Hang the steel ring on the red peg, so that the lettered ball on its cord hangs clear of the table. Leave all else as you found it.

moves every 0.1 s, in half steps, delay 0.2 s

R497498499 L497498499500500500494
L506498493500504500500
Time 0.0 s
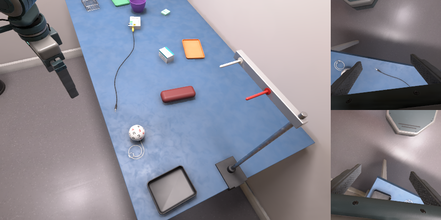C557 R467617233500600500431500572128e502563157 L427618349500600500430500572128e343562347

L516500486500508500478
L539504469500518500500
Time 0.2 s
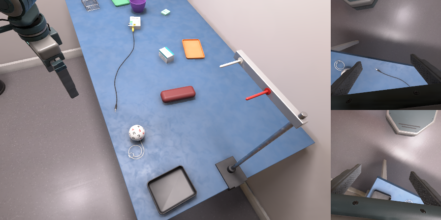C557 R467617233500600500431500572128e502563157 L428618349500600500431500572108e343562346

L563508451500530500483
L586512434500540500500
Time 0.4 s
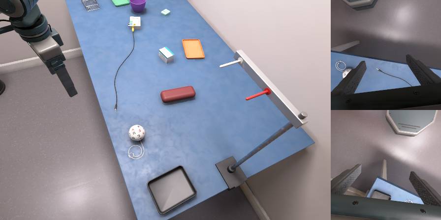C557 R467617233500600500431500572128e502563157 L429618347500600500433500574106e345563346

L597514424500544500482e602506459
L602518420502546499500e606508453
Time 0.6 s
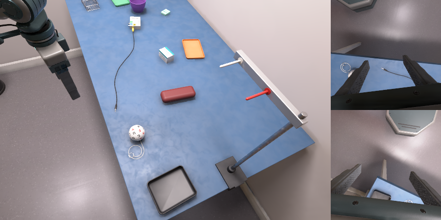C557 R467617233500600500431500572128e502563157 L436619342500600500442500581089e352563344

L602524420501548497483e606512449
L600530421501548497500e606520444
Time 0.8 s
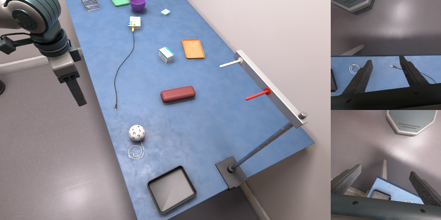C557 R467617233500600500431500572128e502563157 L445620336499600500453500588071e360564340

L599536423499548498482e602522440
L598544426499548498500e602530435
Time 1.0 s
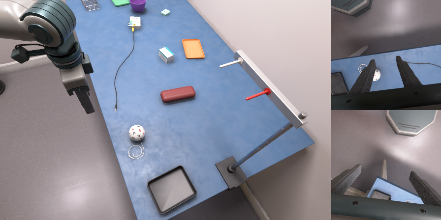C557 R467617233500600500431500572128e502563157 L453623329500600500465500594054e369565336

L596552427501548497491
L589564430502550499500
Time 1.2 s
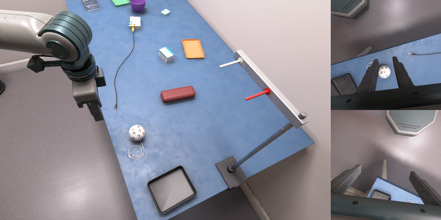C557 R467617233500600500431500572128e502563157 L462626323499600500478500598036e377566331

L582574435502550499500
L570590446501548497500
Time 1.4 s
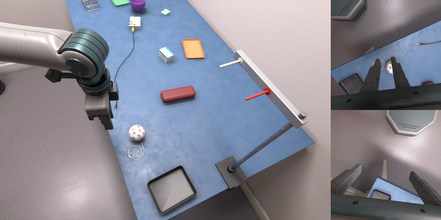C557 R467617233500600500431500572128e502563157 L471633316499600500496500600027e385570325

L559602455499548498500
L540608468501544497500e547566458
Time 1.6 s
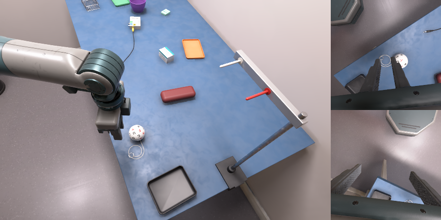C557 R467617233500600500431500572128e502563157 L476638312499600500507500600027e391574319

L526606479501536497500e530562470
L512590488501524497500e518550483
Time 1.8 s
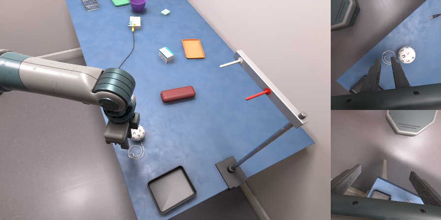C557 R467617233500600500431500572128e502563157 L481647309499600500520501598027e396580316

L502566495
L499540498499506498500
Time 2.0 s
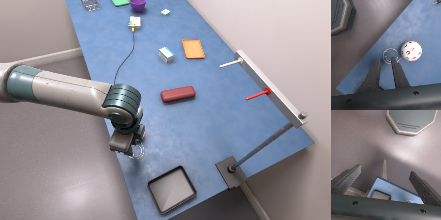C557 R467617233500600500431500572128e502563157 L482657308500600500529500596027e397584314

hold
hold
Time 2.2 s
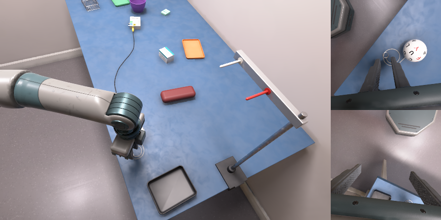C557 R467617233500600500431500572128e502563157 L482661308500600500531500595027e397587314

hold
hold
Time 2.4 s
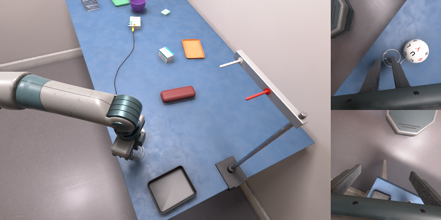C557 R467617233500600500431500572128e502563157 L483661308500600500531500595027e397587314

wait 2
L495496498
L493494499
hold
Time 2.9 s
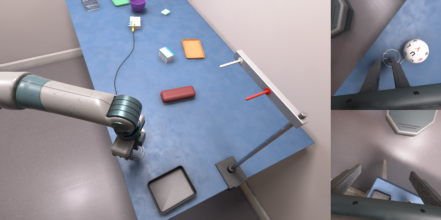C557 R467617233500600500431500572128e502563157 L482661308500600500531500595027e397587314

hold
hold
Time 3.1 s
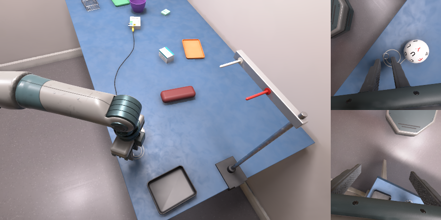C557 R467617233500600500431500572128e502563157 L482661308500600500531500595027e397587315

hold
L496500500
L495504503500502500500
L491508504500504500500
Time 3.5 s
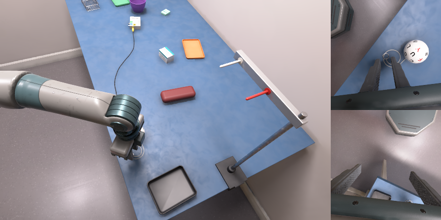C557 R467617233500600500431500572128e502563157 L482661308500600500531500595027e397587315

L491510504501506502500
L489510505
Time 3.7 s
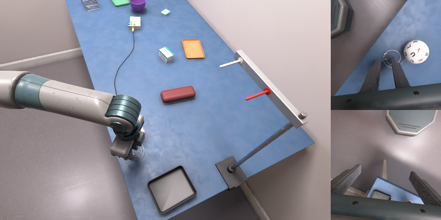C557 R467617233500600500431500572128e502563157 L482661308500600500532500595027e396587315

L491510504502506499500
L489510505
